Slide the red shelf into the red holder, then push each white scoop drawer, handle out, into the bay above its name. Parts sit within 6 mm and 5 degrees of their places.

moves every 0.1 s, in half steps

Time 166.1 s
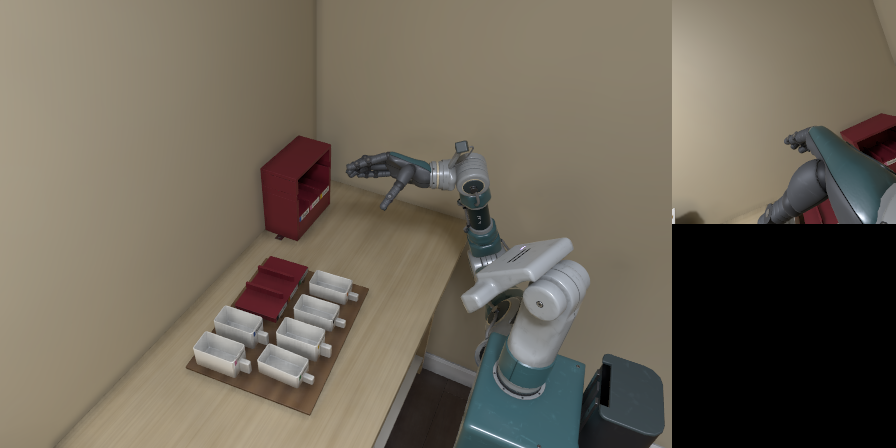C539 R522653467419531451443475578096t515488623i521606624m504606625r487607622l472604602e605722480

R501498496
hold
Ri501500500r500489501l500498501
Ri502500500m501500500r500458494l502476507
Ri502500500m502500500r502437467l506446496
Rm502500500r503450448l507440468
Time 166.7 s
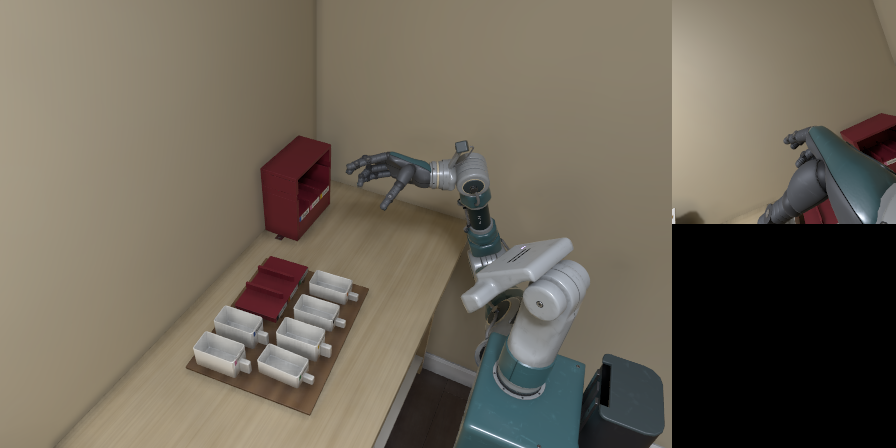C539 R522652467419531451443475578096t515488623i523605624m505606625r488561613l474576609e605722480

Rl505463455
Rl501489465
Rl500500486
Rr500501495l500501494
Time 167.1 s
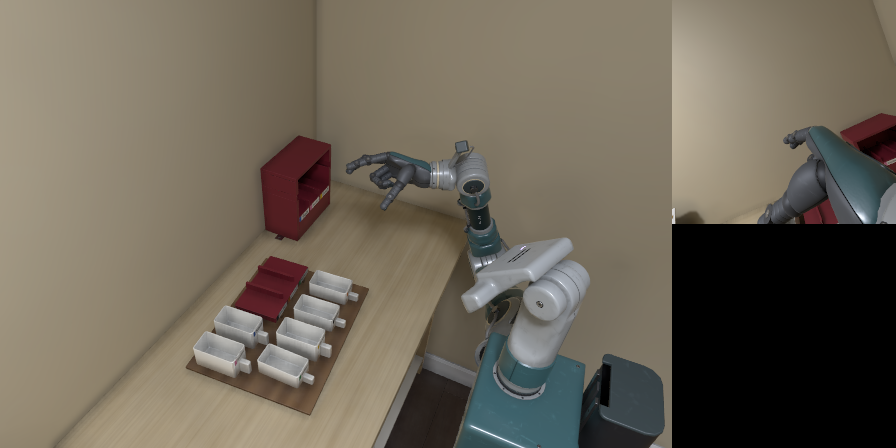C539 R522652467419531451443475578096t515488623i523606624m506606625r490539571l478538563e605722480

R500494497
R500480497r500500498e499486499
R501462496r500500499e499468499
R501448496e500454500
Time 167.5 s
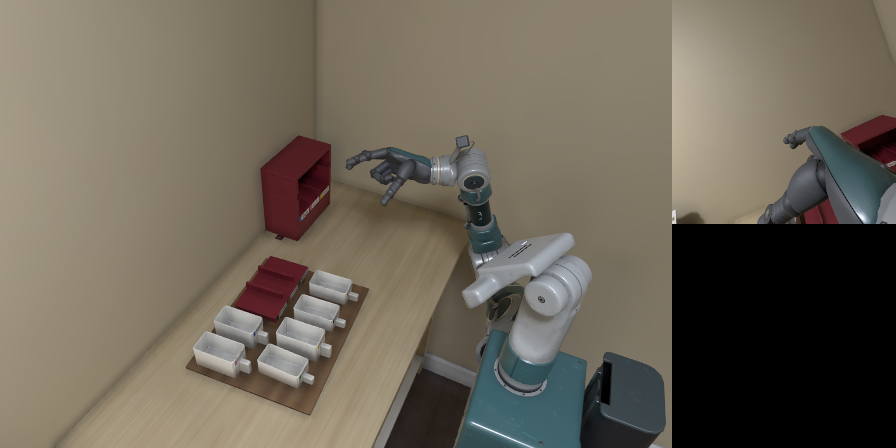C539 R522649467419531451443475578096t515488623i523606624m506606625r490540567l479539560e605718480

R501446496e501450501
R501448496e501454501
R501458496e497464497
R501472496e494482492
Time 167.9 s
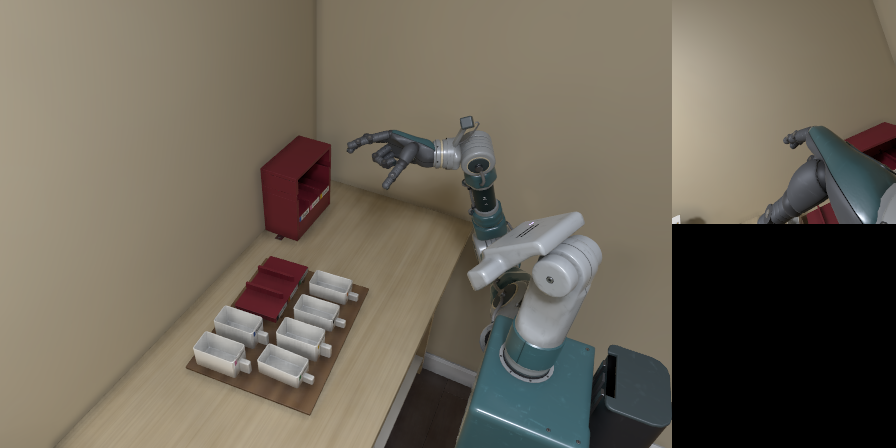C539 R522639467419531451443475578096t515488623i523606624m506606625r490540566l479539560e605707480

Re496496493
hold
hold
hold
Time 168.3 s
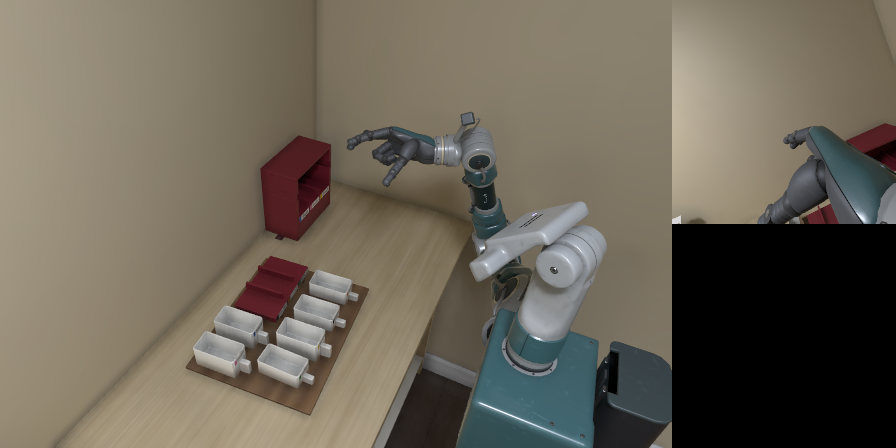C539 R522637467419531451443475578096t515488623i523606624m506606625r490540566l479539560e605707480

hold
R490514499501506496500t500502501i500499501m500498500
R480536503501512493500t500504501i500497501r500500499l500500499
R468560508501520487500t500501501i500499501r500501500l501500500
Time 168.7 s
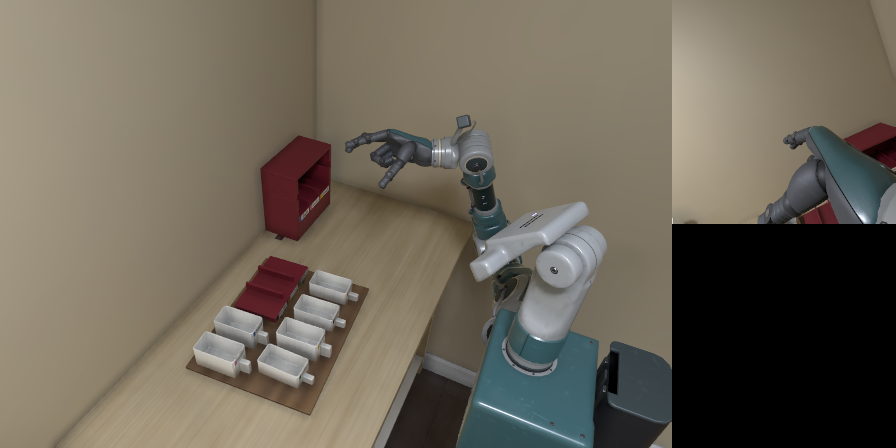C539 R520641468418533454446476580096t515490624i523604625m506605625r490540566l478539560e606707479

R459576511503526483500
R452588512502530480500
R448592514501532479500
R448592514498534479500e504496501
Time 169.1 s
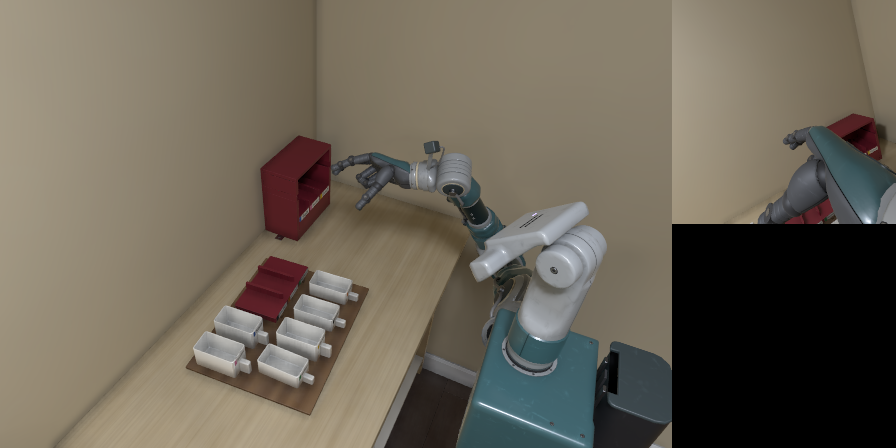C539 R511659471415544471459481590096t515489624i523604625m506604625r490541566l479539560e609709478

R448592514498534479500e492490506
R448592514498532479500e479494507
R448590517498532479500r500499500e459500505
R448590517497534480500e441518498
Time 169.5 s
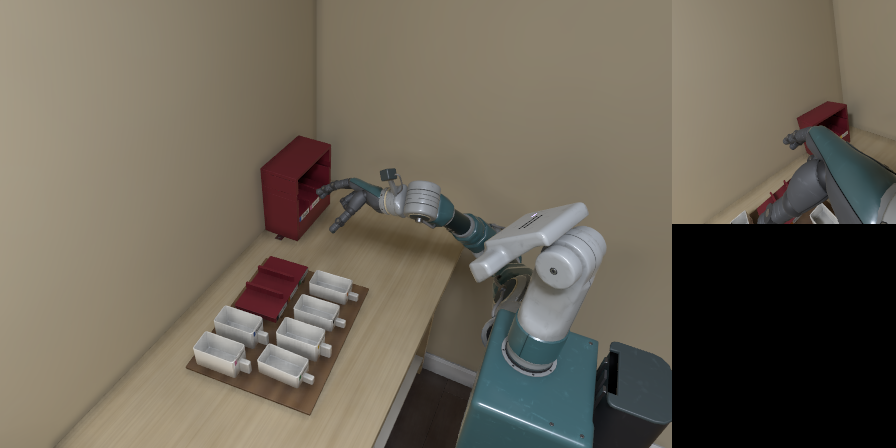C539 R500678476418557489479488597096t515489624i523604625m506604625r490541566l479539560e604708479

R447590515494534480500e428528491
R447592515494534480500e426530487
R447590515494534480500e436514494
R448592514494534480500e441490501
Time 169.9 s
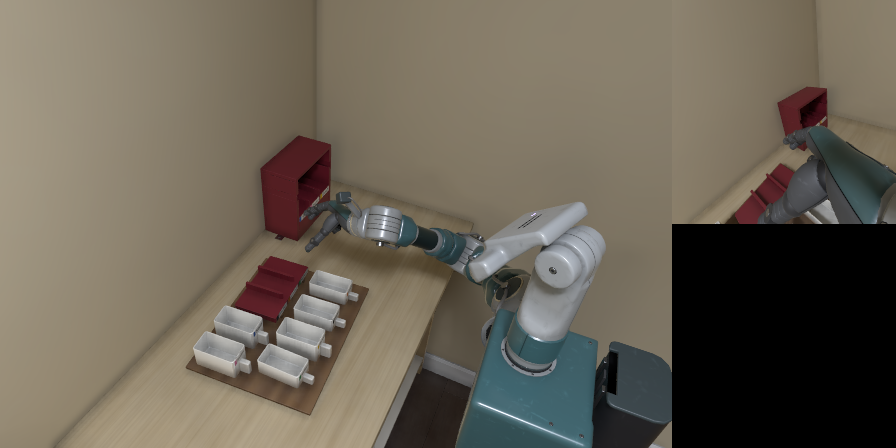C539 R489698480426567505501493600096t515489624i523604625m506604625r490540566l479539560e589713478

R449590515491534480500e445480505
R448592517490534482500e438478501
R448590517490532482500e433478497
R451588516491530483500e436476494
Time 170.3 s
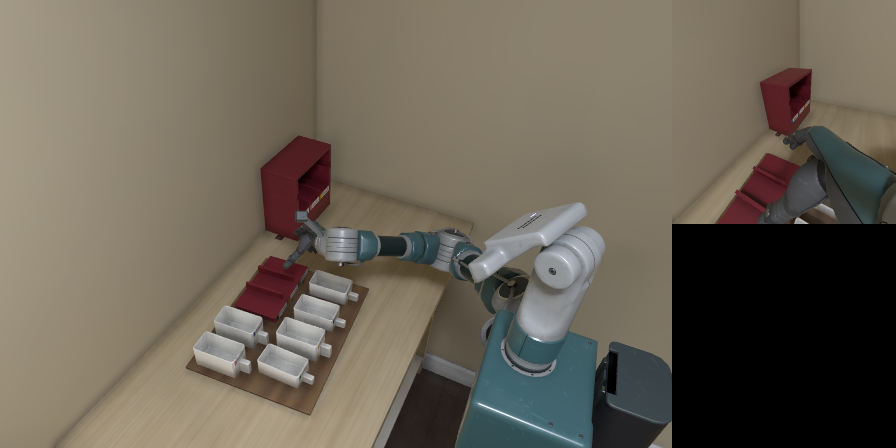C539 R479717485438577517524498597096t515489624i523604625m506604625r490540566l479539560e576709478

R459582513491526486500e443476493
R475568509494518492500e465480496
R490550502499508496500e483486500
R499526499e496492501
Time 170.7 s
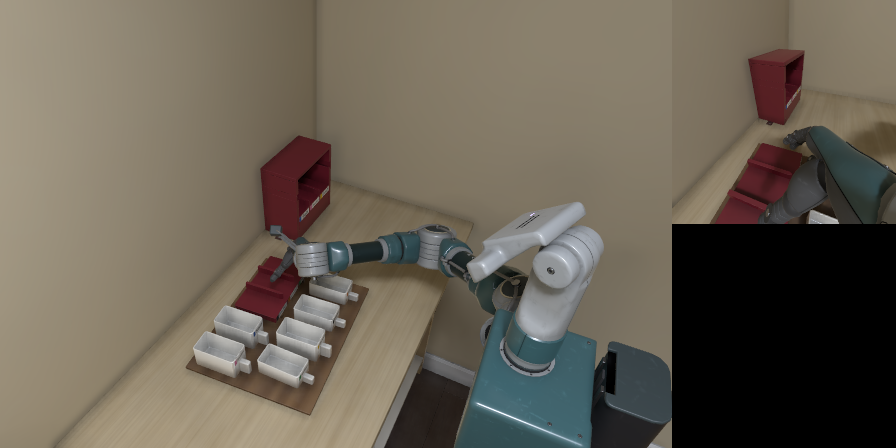C539 R473732487446582521537500593096t515489624i523604625m506604625r490540566l479539560e568705477

R501510496500500500500
hold
hold
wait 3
R501496496
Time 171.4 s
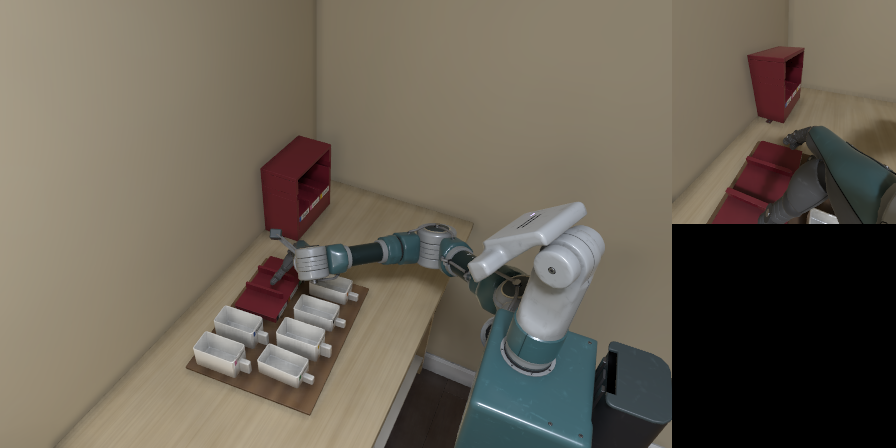C539 R473733487446582521537500593096t515489624i523604625m506604625r490540566l479539560e568704477

hold
R501496496
hold
hold
R493514502e494494500
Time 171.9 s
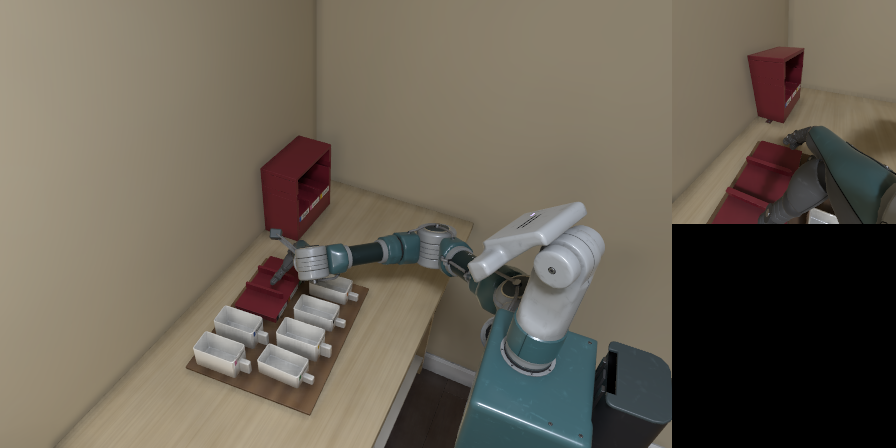C539 R473733487446582521537500593096t515489624i523604625m506604625r490540566l479539560e568704477

R486532506499502499500e489488500
R479550510e483484500
R478556512e482484499
R483552509e484488499
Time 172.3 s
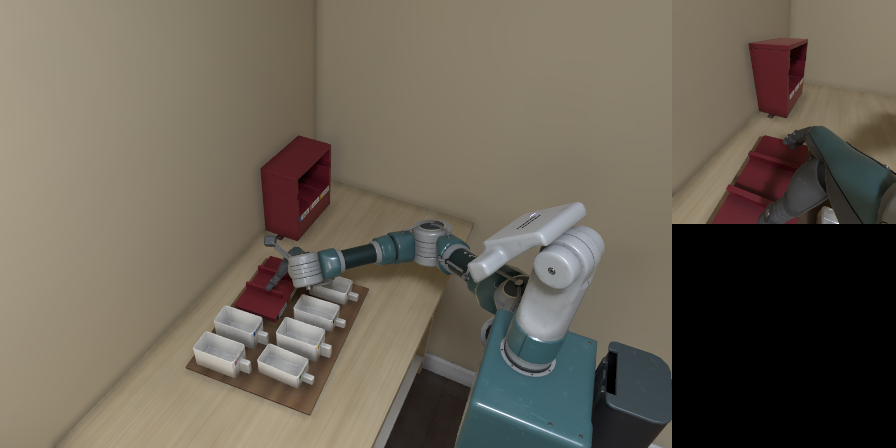C539 R469742489447582521538500593096t515489624i523604625m506604625r490540566l479539560e565702477

R490544504e489496497
R497540500e491498497
R499532499e493494499
R500518497e493494499
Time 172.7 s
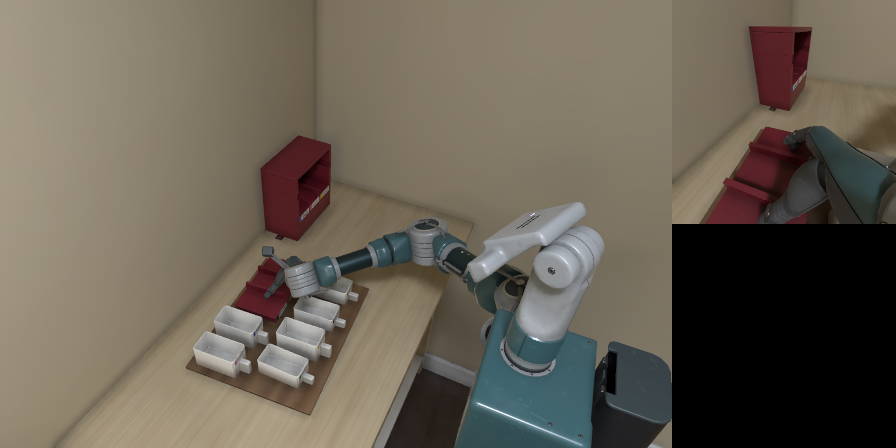C539 R468750490447582522538500593096t515489624i523604625m506604625r490540566l479539560e563700477

hold
hold
hold
Rt500508501i500492501m499494500
Rt500514501i500486501m499488500
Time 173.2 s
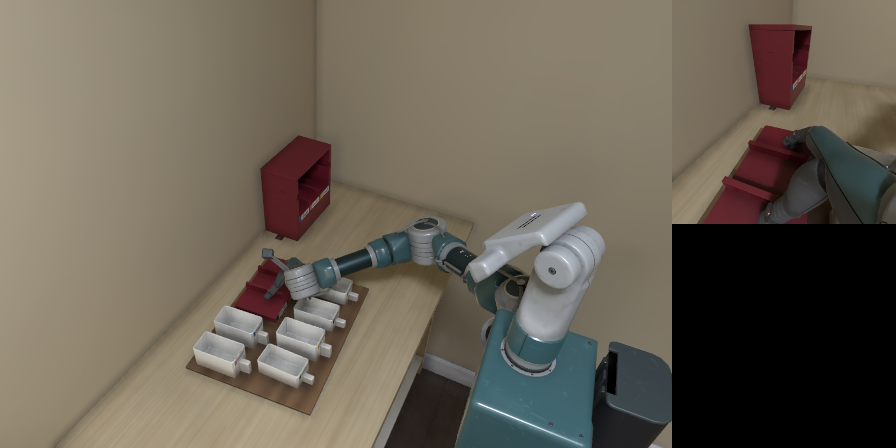C539 R468751490447582522538499593092t515494624i523599625m507603625r490540566l479539560e563700477

Rt500513500i500487500m499487500
Rt500510500i501489500m499487501
Rt500498500i501500500m499487501
Rt500511501i500496501m499496501r500501499l500500499
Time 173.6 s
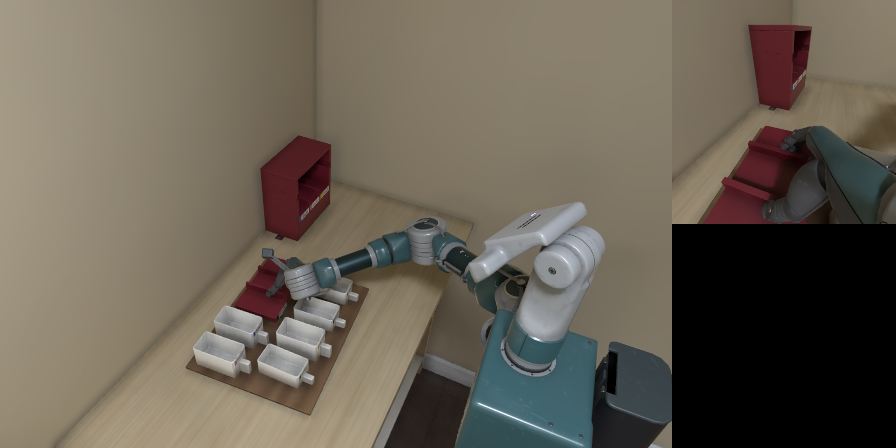C539 R468751491447582522538499593075t515500624i524591625m507591625r490540566l479539560e563700477

R501502496t501524500i499490501m499495500r500500497l500500497
Rt502534497i499484500m499492499
Rt502531497m499490499r500500497l501500497
Ri499482499m499489499r500500497l501500497
Rr500500497
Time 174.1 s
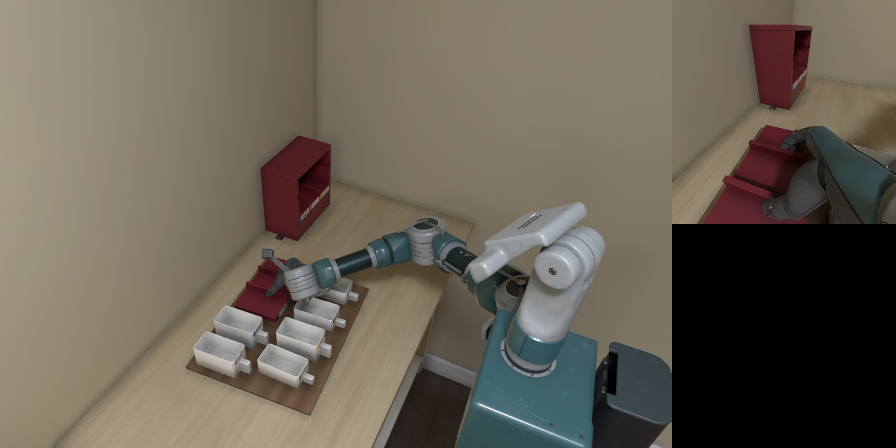C539 R468751490447582522538500593071t516505625i524591626m507591625r491540562l480539555e563700477

Rr500500497l500500498
hold
Rr499500497l500500498
hold
R501498499
R501484499r500501499l500501499
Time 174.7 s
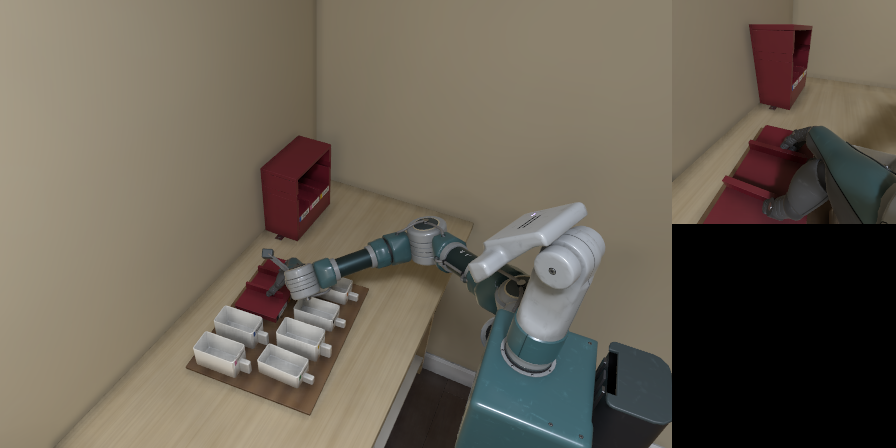C539 R468751490447582522537500593071t515504625i524590625m507591625r490539558l479539552e563700477

R501464499
R506434497
R513418493r500501499l500501499
R532426484
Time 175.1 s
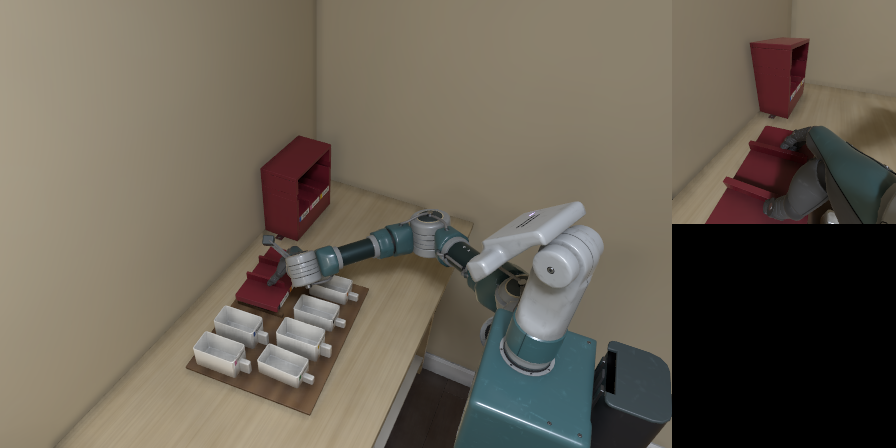C539 R469738490447582521538500593071t515505625i524591625m507591625r490541557l478541551e564696478

R553446471
R577464460t503529497i498482500r500502499l500501500
R588474455
R592480453
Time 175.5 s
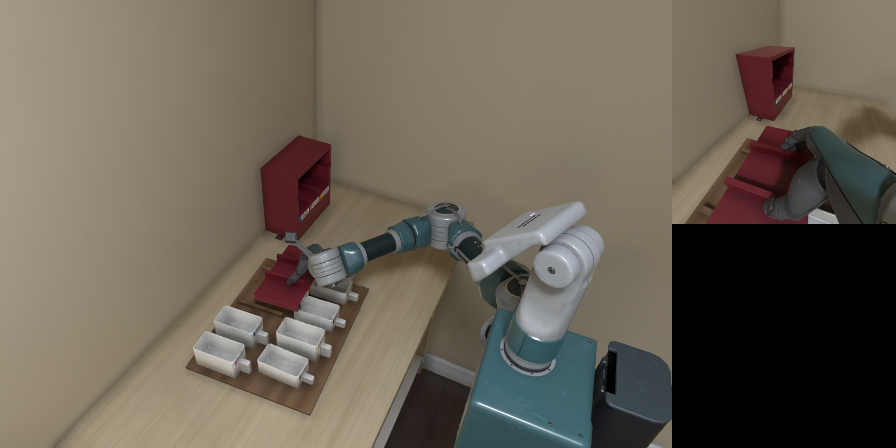C539 R485732482447582521538500593071t515505625i523591626m506591625r490543556l478542551e573693482

R585482457e551484513
R567486465e537474511
R546492475
R522496485
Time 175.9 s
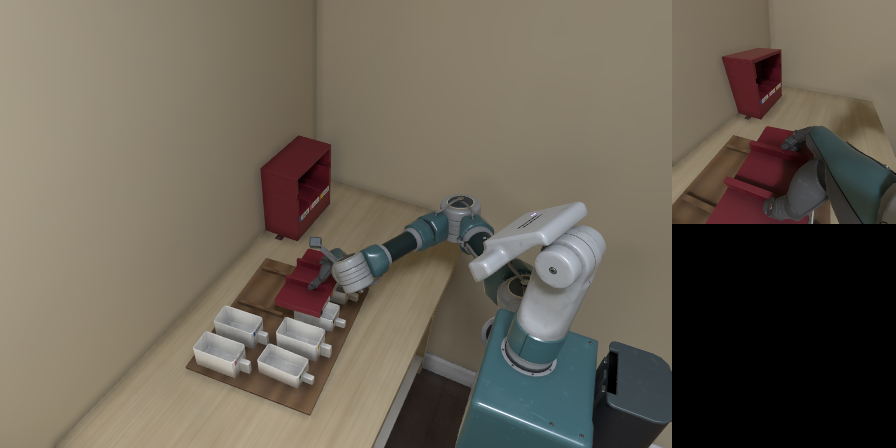C539 R497729476447582521537500593071t515505625i523591626m506591625r490543556l478542551e582689484

R510498493
hold
hold
hold
B499498500
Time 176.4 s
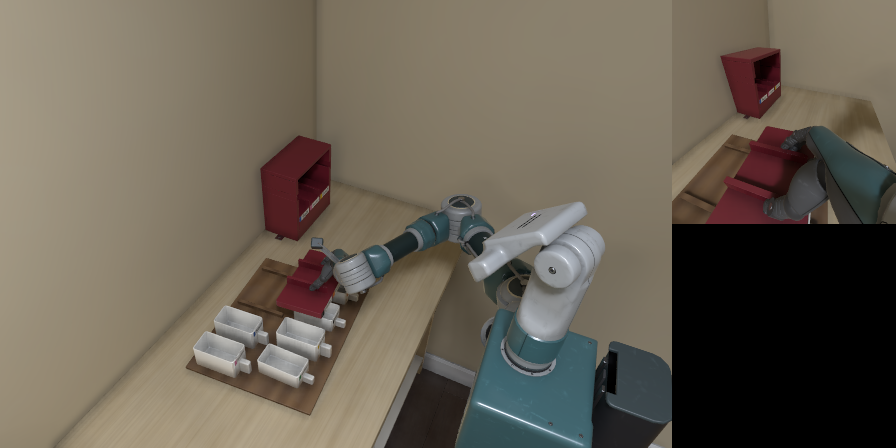C539 R497729476447582521538500593071t515505625i523591626m506591625r490543556l478542551e582689484

B497491499
B493482499
B489471498
B485463498
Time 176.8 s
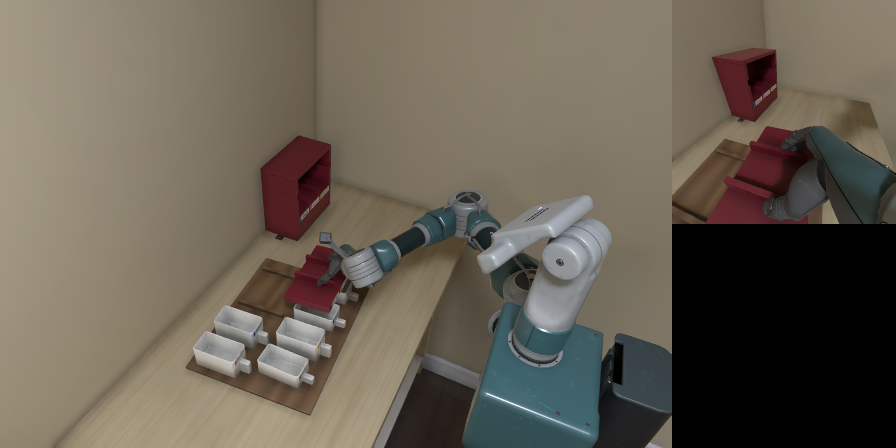C539 R503729482447582522538500593071t515505625i523591626m506591625r490543556l478542551e588689489

R504496499500500500500 B483456497
B482453497
B481451496
B481452497
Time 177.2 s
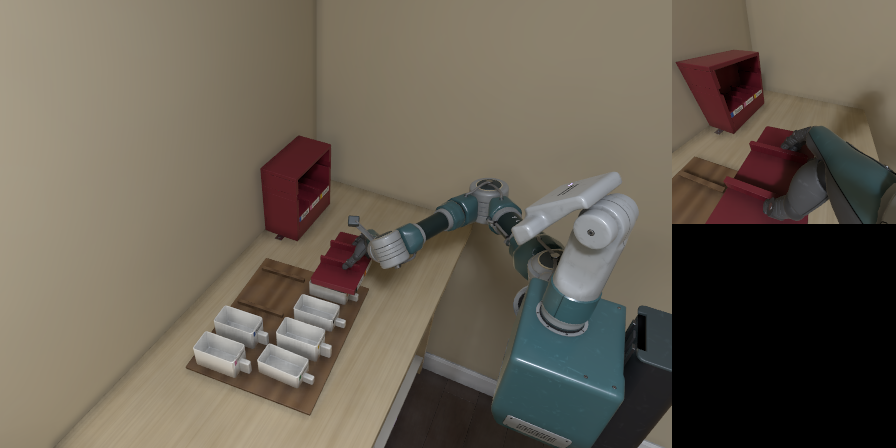C539 R520729497448582522539500592071t515505625i523591626m506591625r490543556l478542551e603689503

B482454497
B485459497
R499498496 B487465497
B490474498
